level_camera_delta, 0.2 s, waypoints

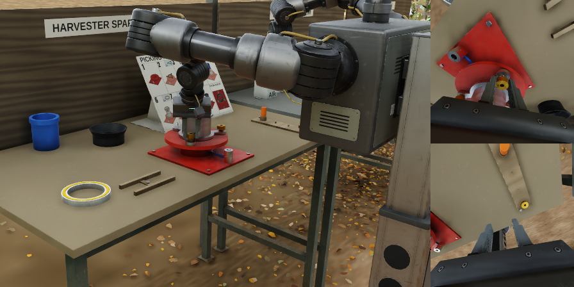R 262 393 1789, 9 99 -13, 81 0 59, 42. L -59 467 1444, -3 95 30, -100 -1 -6, 26. Base. Camera 565, 1 33 95, 100 -3 0

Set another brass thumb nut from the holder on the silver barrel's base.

R500500500 L501501500500518500474 B500500500
